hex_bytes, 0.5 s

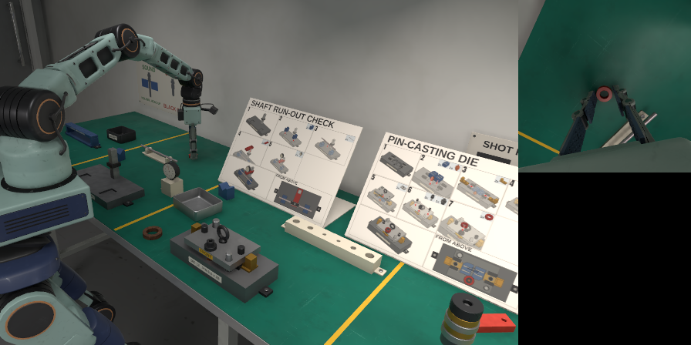R -224 577 1420, 1 100 0, 21 0 -98, 39. Base. Camera 601, 2 42 91, 100 -5 0

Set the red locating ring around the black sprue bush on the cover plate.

80380F79F800800800D6A800800800
